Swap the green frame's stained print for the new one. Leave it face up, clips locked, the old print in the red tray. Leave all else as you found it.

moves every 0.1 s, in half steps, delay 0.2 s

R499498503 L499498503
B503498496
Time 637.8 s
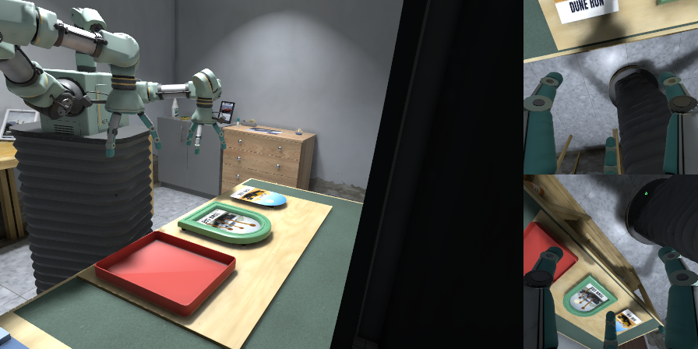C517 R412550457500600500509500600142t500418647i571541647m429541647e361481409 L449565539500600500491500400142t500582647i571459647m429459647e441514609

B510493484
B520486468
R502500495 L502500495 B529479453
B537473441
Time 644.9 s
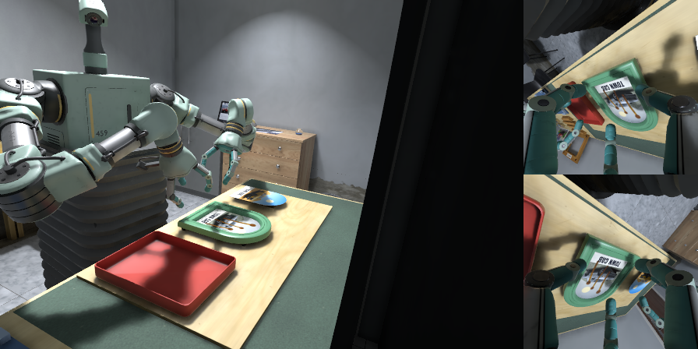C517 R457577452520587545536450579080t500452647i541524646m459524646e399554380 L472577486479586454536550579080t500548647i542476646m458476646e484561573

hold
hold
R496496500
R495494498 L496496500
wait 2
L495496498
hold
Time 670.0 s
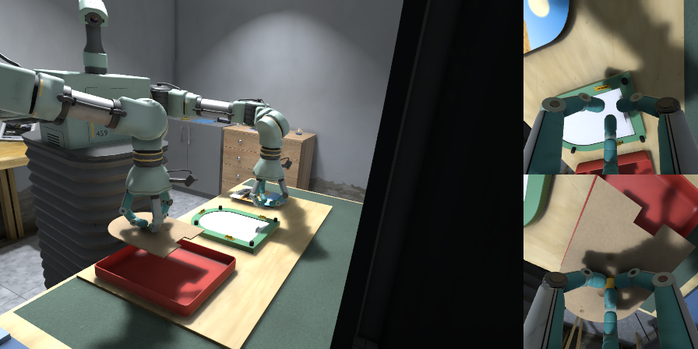C517 R443583404501600500458501409012t500485632i512507632m488506632e384506367 L510590464500600500596500472019t500517633i515491632m485491633e497529533

R430480360 L481522460
R444484387 L490514481
R459488418
R475490452
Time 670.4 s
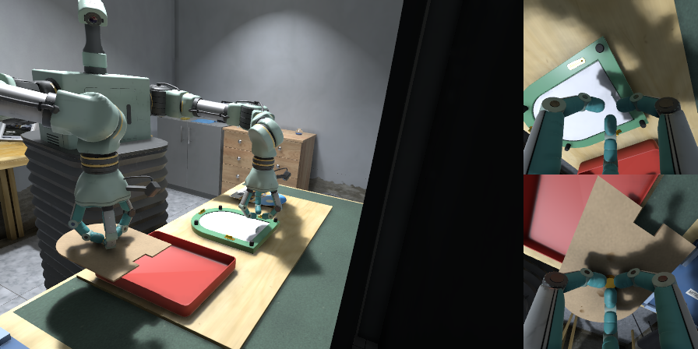C517 R429580378501600501458501409012t500485632i512507632m488506632e360506361 L505594450500600501591500458019t500517633i515491632m485491633e495531520

hold
R495496493
hold
hold
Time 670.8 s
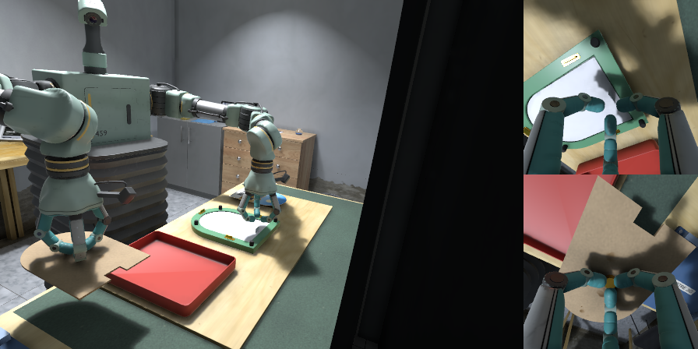C517 R425579370500600501458501409012t500485632i512507632m488506632e356506360 L505595450500600501591500458019t500517633i515491632m485491633e495532520

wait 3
R500496506 L500498504
R501496508 L500498506
hold
hold
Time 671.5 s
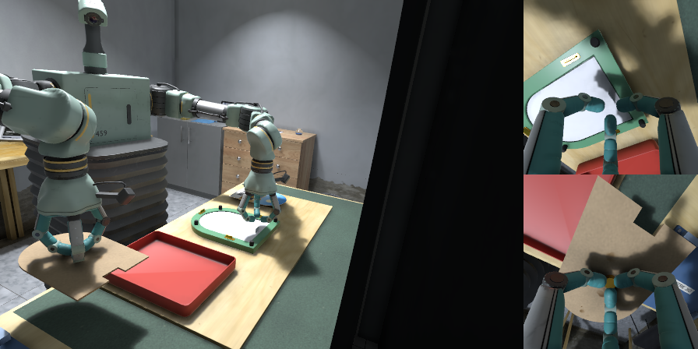C517 R425579369500600500458500409012t500485632i512507632m488506632e356506360 L505595450500600500591500458019t500517633i515491632m485491633e495532520

hold
hold
R499496503 L499508503
L499518503
L497532503498502501500
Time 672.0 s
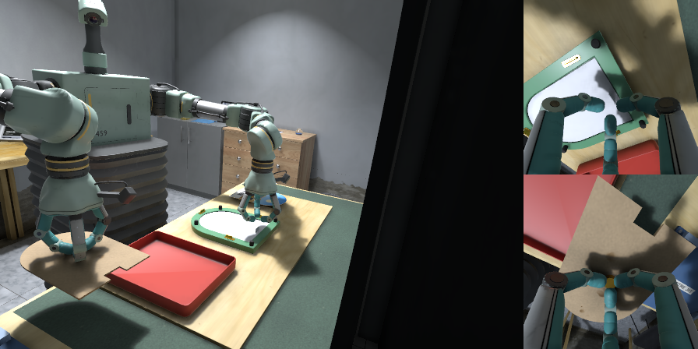C517 R425579370500600500458500409012t500485632i512507632m488506632e356506360 L505595450500600500591500458019t500517633i515491632m485491633e495532520

L497538503t500496500i497502500m504503500
L499534503t500495500i496503500
L499524503t500495500i496503500m504503500
Lt500496500i496502500m505503500
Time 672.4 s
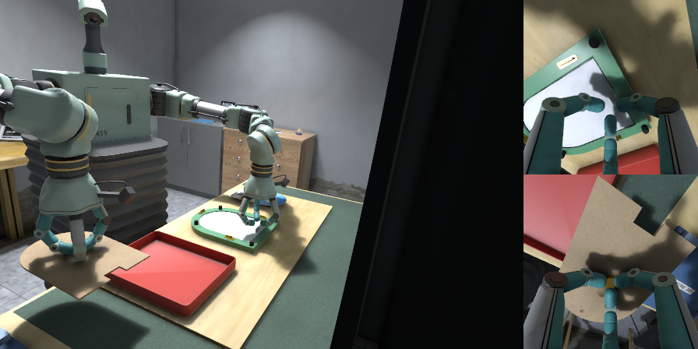C517 R425579370500600500458500409012t500485632i512507632m488506632e356506360 L505600450500600500591500458015t500515633i514492633m487492633e495535520

Rt500509493m511494493 Lt500496500i496502500m505503500
Lt500496500i496502500m505503500
Lt500501500i496503500m500500499
Li495503500m499500499
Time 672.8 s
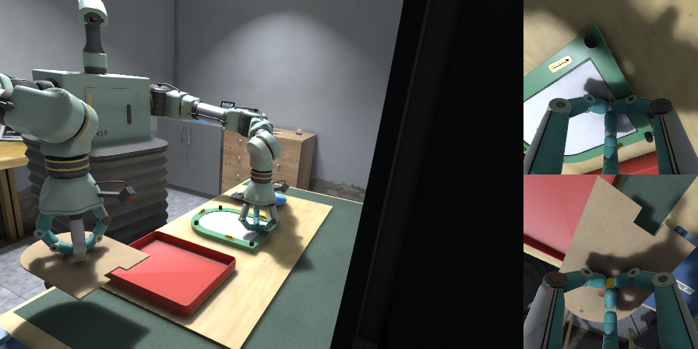C517 R425579370500600500458500409012t500485632i512507632m488506632e356506360 L505602450500600500591500457004t500510633i509495633m492495633e494536520

Lt500499499i499501499m501501499
Lt500493496i494504494m509505494
Lt500488492i488507488m515509488
L499492503t500486490i483510484m518511484
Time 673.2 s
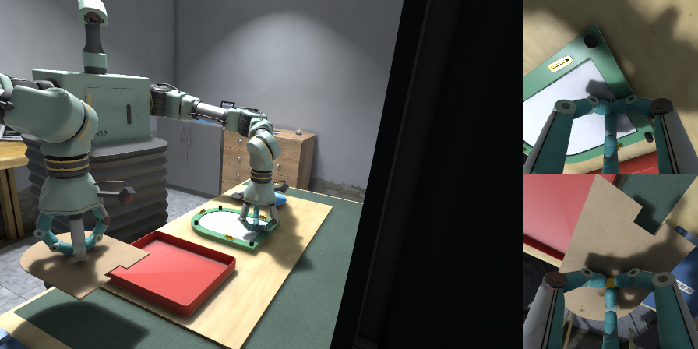C517 R425579370500600500458500409012t500485632i512507632m488507632e356506360 L505602450500600500591500457003t500511633i506496633m492495633e494536520

L499486503i484510484
L499472503
L497460499
L494444492i484510485
